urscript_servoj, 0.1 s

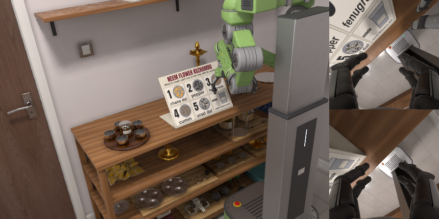R joints -32 -48 63 98 121 147 -72, 291 -66 120, 0 0 -100, -71 -70 0, 66, tips 18 -41 147, 18 41 146, -18 41 147, -18 -41 147. L joints -26 -59 81 91 60 -149 131, 303 92 161, 0 0 -100, -71 -70 0, 76, tips 19 47 146, 18 -46 146, -18 -46 146, -18 46 146. Torso joints 769. Base. Camera -953 1146 883, 79 -42 -45, -51 -86 -9
servoj([-0.5602, -0.8419, 1.0946, 1.7068, 2.1064, 2.5611, -1.2540]) # right
rq_move(122) # right
set_thumb([0.018, -0.041, 0.147]) # right
set_index([0.018, 0.041, 0.146]) # right
set_middle([-0.018, 0.041, 0.147]) # right
set_ring([-0.018, -0.041, 0.147]) # right
servoj([-0.4473, -1.0351, 1.4124, 1.5967, 1.0542, -2.5927, 2.2853]) # left
rq_move(100) # left
set_thumb([0.019, 0.047, 0.146]) # left
set_index([0.018, -0.046, 0.146]) # left
set_middle([-0.018, -0.046, 0.146]) # left
set_ring([-0.018, 0.046, 0.146]) # left
set_torso([0.769])
set_base([0.000, 0.000, 0.0000])

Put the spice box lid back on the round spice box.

servoj([-0.5609, -0.8405, 1.0952, 1.7047, 2.1056, 2.5618, -1.2541]) # right
rq_move(123) # right
servoj([-0.4453, -1.0343, 1.4119, 1.5963, 1.0548, -2.5928, 2.2836]) # left
set_thumb([0.018, 0.047, 0.146]) # left
set_base([-0.003, -0.060, -0.0001])
